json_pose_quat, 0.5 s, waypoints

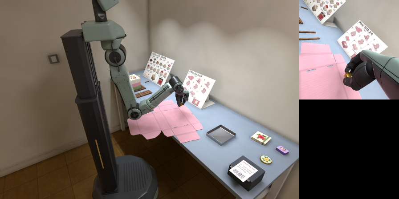R 509 77 104, 1 0 -100, 70 71 1, 15, tips 20 38 149, 31 73 150, 7 73 150, -14 51 68. Base. Camera 137 -1033 824, 10 86 -50, 99 -15 -5
{"arm": {"position": [0.509, 0.077, 0.104], "rotation": [0.007, 0.379, 0.925, 0.001], "gripper": 0.015, "thumb": [0.020, 0.038, 0.149], "index": [0.031, 0.073, 0.150], "middle": [0.007, 0.073, 0.150], "ring": [-0.014, 0.051, 0.068]}, "base": [0.000, 0.000, 0.000]}

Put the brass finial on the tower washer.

{"arm": {"position": [0.428, 0.253, 0.125], "rotation": [0.000, 0.133, 0.991, 0.010], "gripper": 0.001, "thumb": [0.019, 0.053, 0.144], "index": [0.030, 0.066, 0.147], "middle": [0.007, 0.064, 0.146], "ring": [-0.013, 0.051, 0.068]}}
